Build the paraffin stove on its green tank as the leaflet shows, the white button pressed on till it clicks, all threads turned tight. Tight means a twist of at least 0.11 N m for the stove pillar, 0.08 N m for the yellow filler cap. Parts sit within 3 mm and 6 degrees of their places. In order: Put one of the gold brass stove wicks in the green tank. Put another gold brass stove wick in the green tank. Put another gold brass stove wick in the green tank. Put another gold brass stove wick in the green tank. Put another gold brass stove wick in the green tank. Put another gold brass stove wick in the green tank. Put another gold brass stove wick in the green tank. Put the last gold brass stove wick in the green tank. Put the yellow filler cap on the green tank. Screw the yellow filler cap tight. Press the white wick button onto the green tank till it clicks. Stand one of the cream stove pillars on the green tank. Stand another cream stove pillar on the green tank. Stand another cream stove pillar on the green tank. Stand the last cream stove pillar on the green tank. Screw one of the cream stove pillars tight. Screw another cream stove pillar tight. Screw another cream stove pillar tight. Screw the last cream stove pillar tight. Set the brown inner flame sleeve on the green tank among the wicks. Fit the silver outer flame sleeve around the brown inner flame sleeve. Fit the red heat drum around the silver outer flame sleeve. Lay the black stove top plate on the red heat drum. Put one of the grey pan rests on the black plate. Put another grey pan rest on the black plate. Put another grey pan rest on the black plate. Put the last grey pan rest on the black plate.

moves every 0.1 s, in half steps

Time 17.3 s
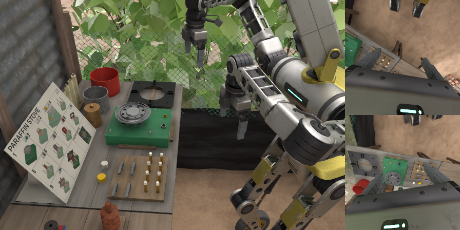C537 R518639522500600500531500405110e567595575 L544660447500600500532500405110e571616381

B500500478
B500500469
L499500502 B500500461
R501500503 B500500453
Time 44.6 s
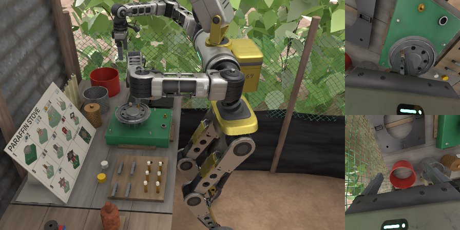C537 R436680617500600500493500400110e496635657 L459708548501600500512500401010e472639478

L500532500
L500518500
hold
hold
hold
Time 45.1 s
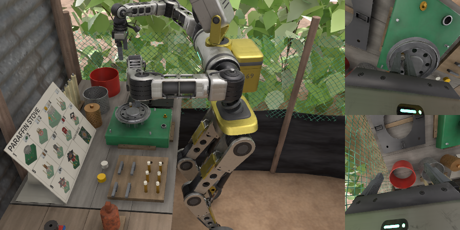C537 R436680617500600500493500400110e496635657 L459711548500600500512500401010e472642478

L500498500500500500513
hold
L500500500
hold
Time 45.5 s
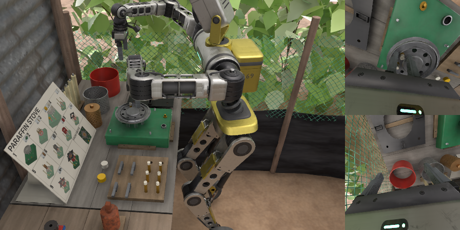C537 R436680616500600500493500400110e496635657 L459711548500600500512500401023e472642478

hold
hold
L500484500
L501468498
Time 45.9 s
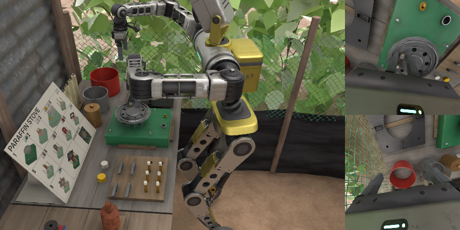C537 R436680616500600500493500400110e496635657 L459710548500600500512500401023e472641478

L503466483
L508474465
L513482437
L519494415
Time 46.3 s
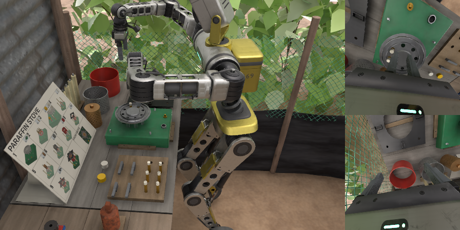C537 R436680617500600500493500400110e496635657 L461703538500600501512501401023e473637470

L520504402e525488410
L521510400
L521512400
L524516400
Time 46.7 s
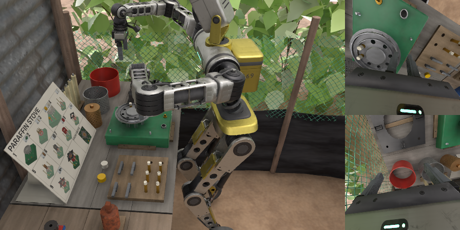C537 R436680617500600500493500400110e496635657 L465706516500600501512501401023e480636449

L523518401499500502500
L523520401
L521520400
L521522400
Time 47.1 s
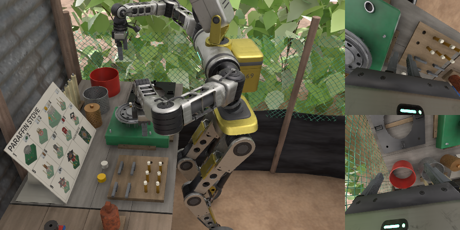C537 R436680617500600500493500400110e496635657 L470710494499600501512501401023e493638430

L520524402e579508433
Re498494499 L521526405e581506444
L518526413e576506453
L516528428
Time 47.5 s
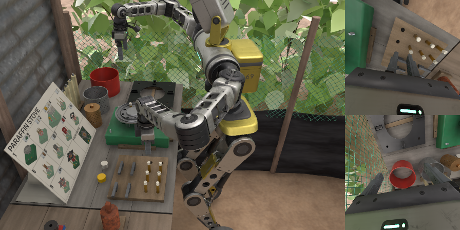C537 R436680616500600500493500400110e496635657 L474715476499600501512501401023e510640417

L510526452
L505522473
L502514489
hold
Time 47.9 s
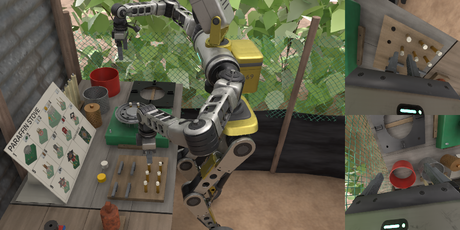C537 R436680616500600500493500400110e496635657 L475720469499600500512501401023e516642414

hold
hold
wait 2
L497514501
L497528501
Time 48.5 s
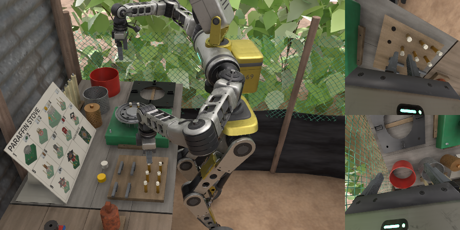C537 R436680617500600500493500400110e496635657 L475721470499600500512500401023e516642414

L497532501498500499500
L497526501
L500514500
hold
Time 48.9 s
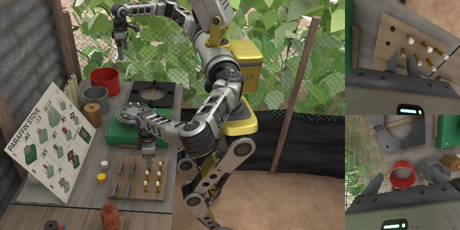C537 R436680617500600500493500400110e496635657 L475726470500600499511499401023e514644415

hold
L500500500501500498484
hold
L500500500500500500500
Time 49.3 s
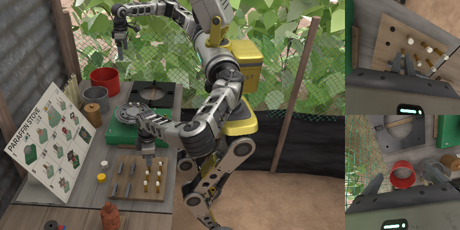C537 R436680616500600500493500400110e496635657 L475726470501600500512500401010e514644415

hold
L500500500
hold
hold
L500474500
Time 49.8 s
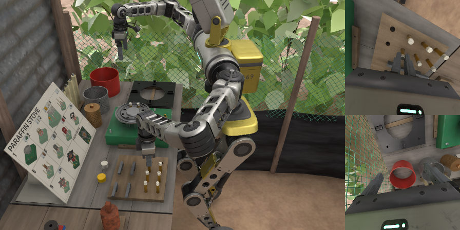C537 R436680616500600500493500400110e496635657 L475725470501600500512500401010e514644415

L499446502
L496422507
L492408516
L485406536e478456512
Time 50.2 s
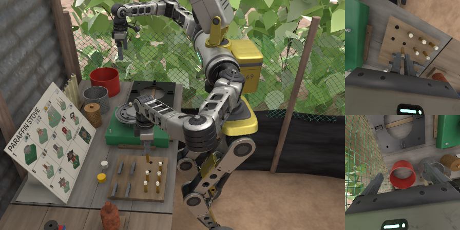C537 R436680616500600500493500400110e496635657 L474710471500600500512500401010e515639415

L477414556
L467430573
L461446586
L459462594
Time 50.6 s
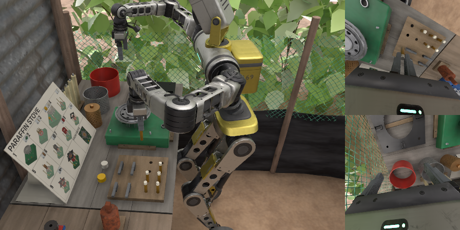C537 R436680616500600500493500400110e496635657 L466694489500600500512500401010e502631424

L456474598
L455486599
L454494601502500501500e433486590
L456498602
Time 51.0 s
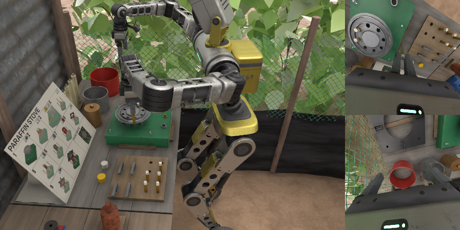C537 R436680616500600500493500400110e496635657 L457691511501600500512500401010e486627442

L456498602
L454502601
L454504598
L459508590
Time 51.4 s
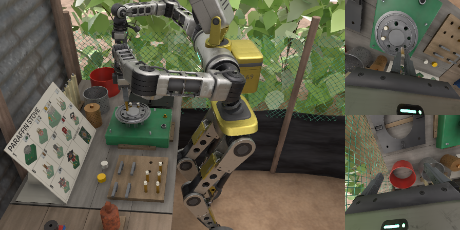C537 R436680617500600500493500400110e496635657 L449691530501600500512500401010e476628464

L465512577
L475516553
L485518528
L492514509
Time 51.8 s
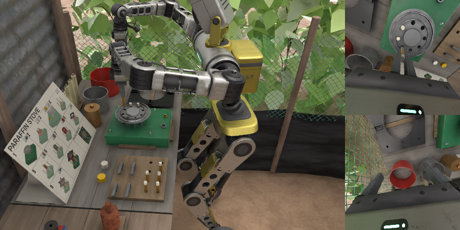C537 R436680617500600500493500400110e496635657 L443694543500600500512500401010e473631477

hold
hold
hold
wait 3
L501510498
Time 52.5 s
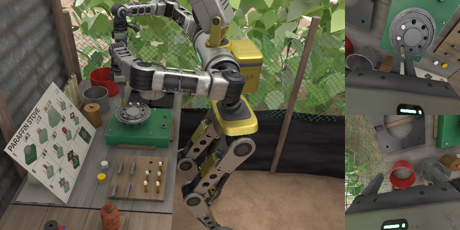C537 R436680617500600500493500400110e496635657 L443695543500600500512500401010e473632478

L503524499
L503532499
L500534500
L500544500
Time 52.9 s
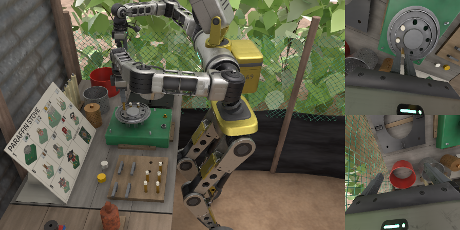C537 R436680617500600500493500400110e496635657 L443702543500600500512500401010e472635477

L500552500
L500544500
L500532500
L500518500
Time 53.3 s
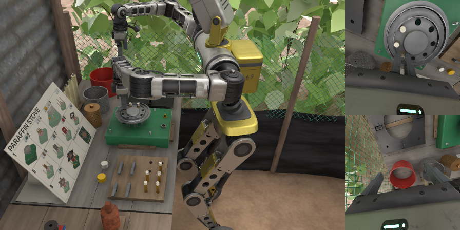C537 R436680617500600500493500400110e496635657 L443711543500600500512500401010e472640478

hold
hold
L500498500500500500513
hold
hold
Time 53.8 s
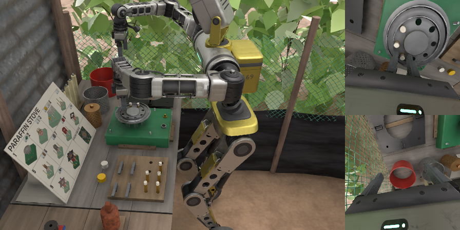C537 R436680616500600500493500400110e496635657 L443711543500600500512500401023e472640478

hold
hold
hold
hold
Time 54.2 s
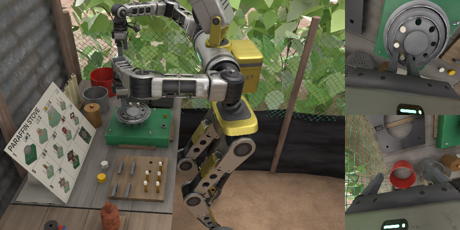C537 R436680616500600500493500400110e496635657 L443711543500600500512500401023e472640478

hold
hold
L500484500
L502468497
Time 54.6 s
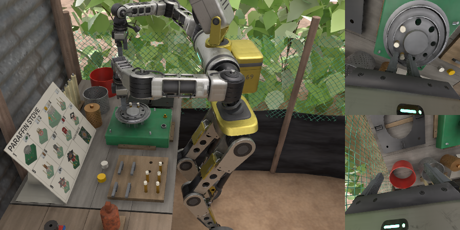C537 R436680616500600500493500400110e496635657 L443710543500600500512500401023e472639478

L510466483
L522474464e507472458
L536484438
L547494419
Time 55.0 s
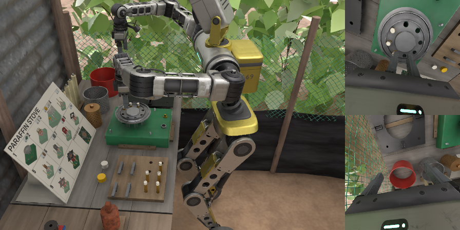C537 R436680617500600500493500400110e496635657 L448704535500600500512500401023e474634469

L554504409
L555510407
L555514407
L555518407
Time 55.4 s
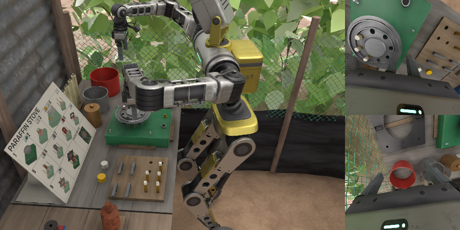C537 R436680616500600500493500400110e496635657 L458705517500600500512501401023e481633448

L555518407
L555520407e563502421
L554520409e569502425
L554520409
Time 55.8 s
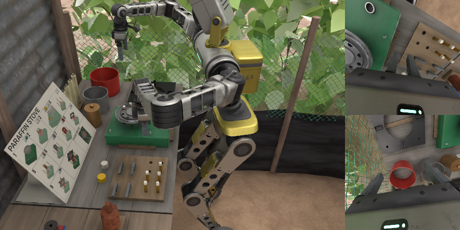C537 R436681617500600500493500400110e496635657 L471709495500600500512500401023e495634429

L554522409
L554526411
L549528420
L541528429
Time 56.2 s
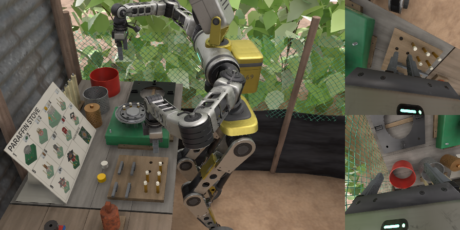C537 R436680616500600500493500400110e496635657 L482715476500600501512501401023e515639415

L528526451
L516524474
L505514491
L499504497
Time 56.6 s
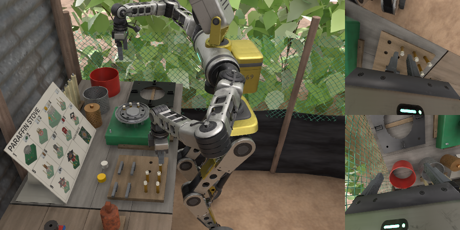C537 R436680617500600500493500400110e496635657 L486719469500600500512500401023e524641411

hold
L500500500
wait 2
L499514502
L497530501
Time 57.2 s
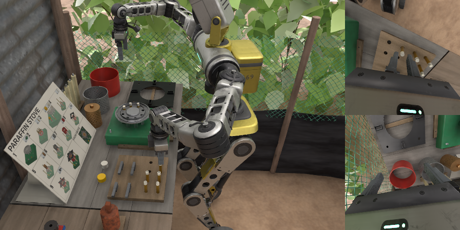C537 R436680617500600500493500400110e496635657 L486721469500600500512500401023e523642411

L497532501e485504505
L497524501
L500512500
hold
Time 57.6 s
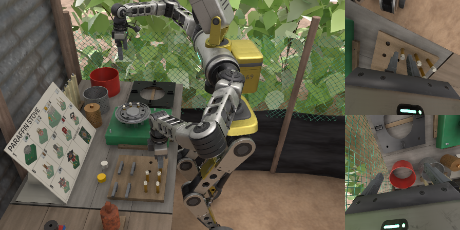C537 R436680616500600500493500400110e496635657 L486726469500600500512500401023e521643412

L500502500
L500500500500500500484
L500500500
hold
hold
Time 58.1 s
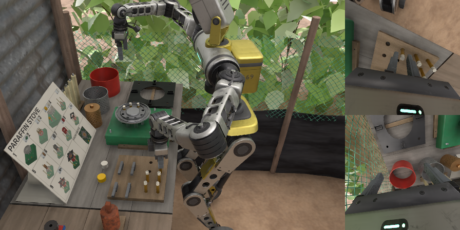C537 R436680616500600500493500400110e496635657 L486726469500600500512500401023e521643412

hold
hold
hold
hold
L500476500
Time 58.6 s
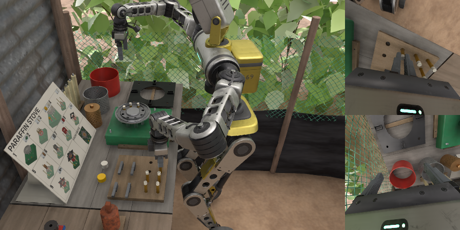C537 R436680617500600500493500400110e496635657 L486726469500600500512500401010e521643412

L499452502
L498434508
L494424517
L488422539
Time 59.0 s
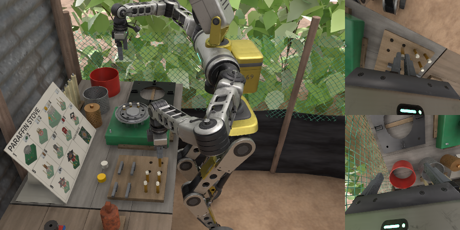C537 R436680616500600500493500400110e496635657 L485713471500600500512500401010e523639412

L482426560e441456527
L476440577e416454545
L472452588e408456558
L470466594
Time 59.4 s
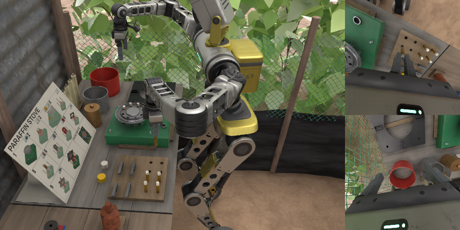C537 R436680616500600500493500400110e496635657 L481700484500600500512500401010e507629421

L469472596500500500500
L470480599
L470484599
L469488601e436482592
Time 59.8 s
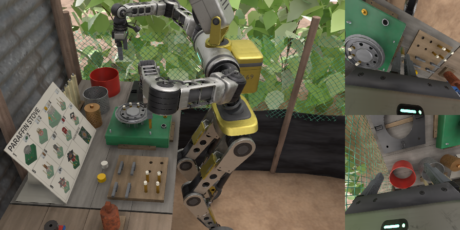C537 R436680616500600500493500400110e496635657 L474694508500600499512499401010e489625439

L469488601
L469490601
L471494597
L474500588
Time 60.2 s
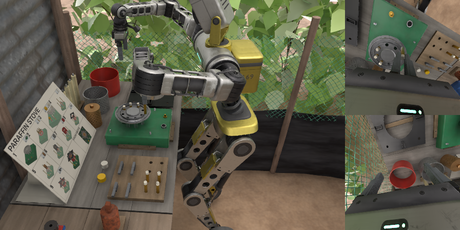C537 R436680617500600500493500400110e496635657 L468692527501600499512499401010e478623460

L478504574
L484510549
L490516524
L496512507
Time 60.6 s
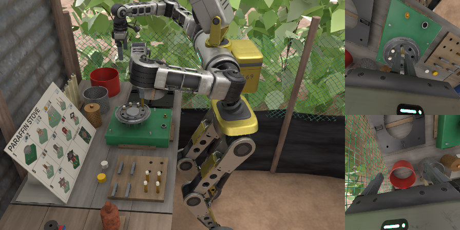C537 R436680617500600500493500400110e496635657 L464694541500600499512499401010e475626471

hold
L500500500
hold
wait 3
L500510500
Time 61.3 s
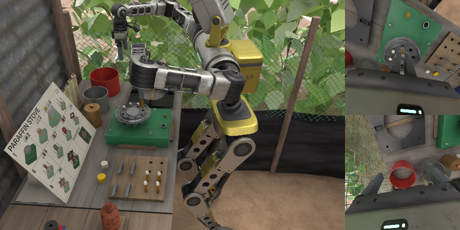C537 R436680616500600500493500400110e496635657 L464695541500600500512500401010e475626471

L502524501503500499500
L502532501
L500534500500500500500
L500544500
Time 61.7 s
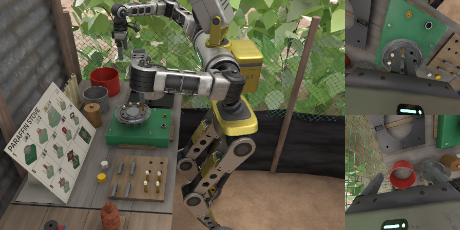C537 R436680616500600500493500400110e496635657 L464702541500600501512500401010e474629471

L500550500
L500544500e497514505
L500532500e498510508
L500516500
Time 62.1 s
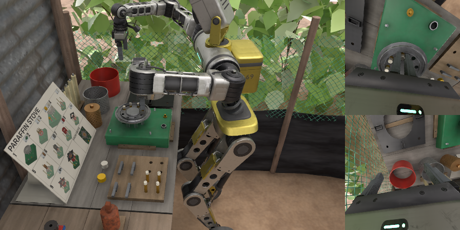C537 R436680617500600500493500400110e496635657 L464711541500600500512500401010e473633473

hold
L500500500
hold
L500500500500500500513
hold
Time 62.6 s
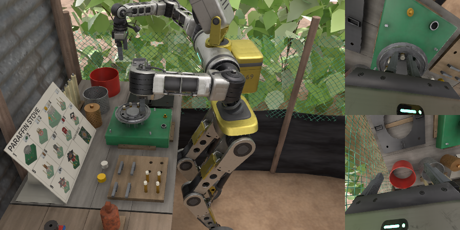C537 R436680617500600500493500400110e496635657 L464711541500600500512500401023e473634473

hold
hold
hold
hold
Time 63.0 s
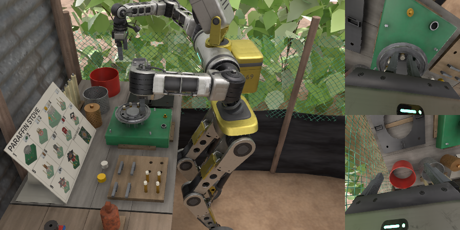C537 R436680616500600500493500400110e496635657 L464711541500600500512500401023e473634473

hold
hold
hold
hold
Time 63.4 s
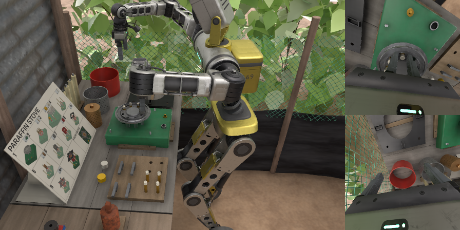C537 R436680616500600500493500400110e496635657 L464711541500600500512500401023e473634473

L500484500
L500468496
L501464479
L505472458
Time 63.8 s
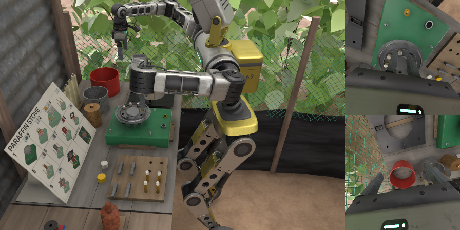C537 R436680617500600500493500400110e496635657 L465705538500600501512500401023e474631470

L510484431
L512496409
L512504397
L514510393
